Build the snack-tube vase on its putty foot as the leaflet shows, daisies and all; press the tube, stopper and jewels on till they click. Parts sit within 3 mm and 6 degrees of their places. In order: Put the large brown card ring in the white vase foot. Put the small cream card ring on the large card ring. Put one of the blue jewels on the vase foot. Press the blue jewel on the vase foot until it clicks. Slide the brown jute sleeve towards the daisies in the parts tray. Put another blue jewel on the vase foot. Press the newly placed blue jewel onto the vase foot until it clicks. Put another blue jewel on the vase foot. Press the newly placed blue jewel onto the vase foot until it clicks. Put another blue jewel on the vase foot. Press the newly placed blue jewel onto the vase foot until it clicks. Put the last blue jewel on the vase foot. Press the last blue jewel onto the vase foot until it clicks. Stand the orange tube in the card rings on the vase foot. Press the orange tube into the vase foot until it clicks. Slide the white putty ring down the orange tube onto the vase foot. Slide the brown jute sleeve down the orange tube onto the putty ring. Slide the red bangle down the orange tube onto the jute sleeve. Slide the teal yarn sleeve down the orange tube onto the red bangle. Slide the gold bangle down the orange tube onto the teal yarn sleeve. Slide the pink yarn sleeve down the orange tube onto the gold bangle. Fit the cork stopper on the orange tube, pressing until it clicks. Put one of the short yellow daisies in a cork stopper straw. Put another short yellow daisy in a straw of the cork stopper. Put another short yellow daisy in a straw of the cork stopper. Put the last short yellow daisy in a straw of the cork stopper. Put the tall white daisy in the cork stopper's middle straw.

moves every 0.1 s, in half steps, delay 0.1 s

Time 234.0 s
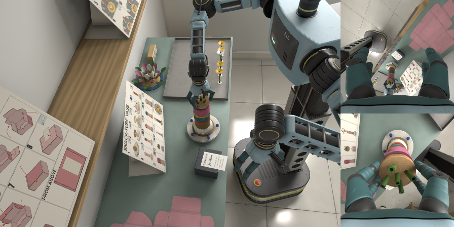C554 R499776458501600498588500548065t519459631i519541631m481541631r481459631e512699531 L538704342500600500411500454112t519566631i519434631m481434631r481566631e607682336

R503512503
hold
hold
hold
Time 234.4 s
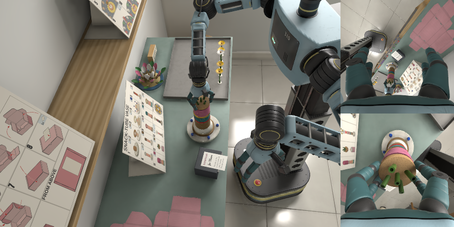C554 R499778458501600498588500548065t519460631i519541631m481541631r481459631e512700531 L538704342500600500411500454112t519566631i519434631m481434631r481566631e607682336

hold
Rt500515498i500475496m500476496r500525496
Rt500526495i500460489m500460489r500541489
R502502501t500531492i500452483m500452483r500548483
R502506501t500531492
R502512501i500451483r500548483
R502518501t499530493m500452483
R500522503i500451482
